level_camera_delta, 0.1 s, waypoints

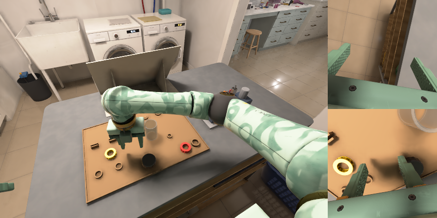R -116 464 292, 2 100 -1, 100 -2 8, 55. L -493 447 117, -18 91 38, 91 0 42, 110. Base. Head -25 44. Camera 526, 0 70 72, 100 0 0

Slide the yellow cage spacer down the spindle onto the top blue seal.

R442510496501489502500 L499500500499500499500 B500500500 E501501
